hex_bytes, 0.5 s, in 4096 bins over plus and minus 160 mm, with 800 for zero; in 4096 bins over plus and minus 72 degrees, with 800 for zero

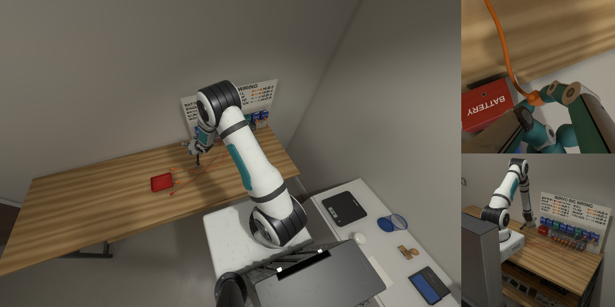R -247 825 607, -47 75 47, -53 -66 53, 36, tips 0 28 100, 14 -2 146, 16 20 108, -16 18 106, -13 -2 146. Camera 949, 0 83 56, 100 0 0

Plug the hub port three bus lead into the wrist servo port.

2C76053DA7FC74D8D2C5F800800800800800800800800800800800800800800800
